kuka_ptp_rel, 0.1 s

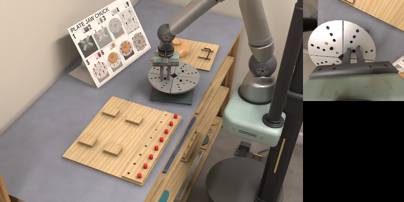R joints -13 14 10 121 -4 45 89, 421 150 100, 0 0 -100, 90 44 0, 17. Torso joints 480. Base. Camera -141 1509 1205, 32 -69 -65, -91 -42 0

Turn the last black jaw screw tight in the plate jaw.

PTP_REL {A1 1.47, A2 0.07, A3 1.62, A4 0.01, A5 -0.67, A6 -0.02, A7 -10.55}
